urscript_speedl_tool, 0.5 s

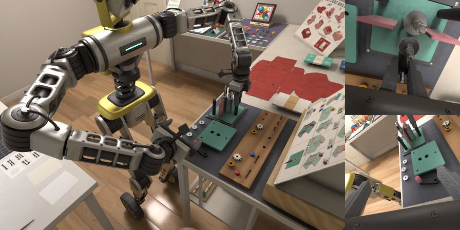R -4 515 511, 40 40 82, 77 33 -54, 110. L 247 626 800, 0 100 -1, 62 0 79, 15. Base. Camera 715, -5 65 76, 100 8 0

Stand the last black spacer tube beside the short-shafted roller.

speedl(in_tool([0.051, 0.065, 0.080, 0.05, 0.35, 1.30]), a=5) # right
rq_move(0) # right
speedl(in_tool([0.000, 0.000, 0.000, 0.00, 0.00, 0.00]), a=5) # left
rq_move(255) # left
set_base([0.000, 0.000, 0.000])
